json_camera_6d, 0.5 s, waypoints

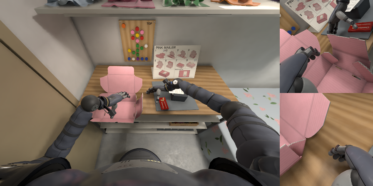R 92 35 741, -52 81 28, -47 -54 70, 96, tips 15 -19 119, 21 113 120, 4 114 121, -12 114 117, -28 110 99. L -118 92 597, 14 60 79, -53 72 -45, 96, tips 15 36 106, 21 -130 107, 4 -130 108, -13 -131 104, -31 -125 83. Base. Head 0 53. Camera 1450, 0 -61 -80
{"right": {"position": [0.092, 0.035, 0.741], "rotation": [-0.713, -0.228, -0.664, -0.475, -0.540, 0.695], "gripper": 0.096, "thumb": [0.015, -0.019, 0.119], "index": [0.021, 0.113, 0.120], "middle": [0.004, 0.114, 0.121], "ring": [-0.012, 0.114, 0.117], "little": [-0.028, 0.110, 0.099]}, "left": {"position": [-0.118, 0.092, 0.597], "rotation": [0.834, 0.361, -0.417, -0.535, 0.716, -0.449], "gripper": 0.096, "thumb": [0.015, 0.036, 0.106], "index": [0.021, -0.130, 0.107], "middle": [0.004, -0.130, 0.108], "ring": [-0.013, -0.131, 0.104], "little": [-0.031, -0.125, 0.083]}, "base": [0.000, 0.000, 0.000], "head": [0.000, 0.919]}

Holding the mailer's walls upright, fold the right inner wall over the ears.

{"right": {"position": [0.092, 0.035, 0.741], "rotation": [-0.715, -0.226, -0.662, -0.472, -0.543, 0.695], "gripper": 0.096, "thumb": [0.015, -0.019, 0.119], "index": [0.021, 0.113, 0.120], "middle": [0.004, 0.114, 0.121], "ring": [-0.013, 0.114, 0.117], "little": [-0.027, 0.111, 0.097]}, "left": {"position": [-0.076, 0.105, 0.577], "rotation": [0.963, 0.066, -0.261, -0.195, 0.838, -0.510], "gripper": 0.096, "thumb": [0.015, 0.036, 0.106], "index": [0.021, -0.130, 0.107], "middle": [0.004, -0.130, 0.108], "ring": [-0.013, -0.131, 0.104], "little": [-0.031, -0.125, 0.083]}, "base": [0.000, 0.000, 0.000], "head": [0.001, 0.919]}
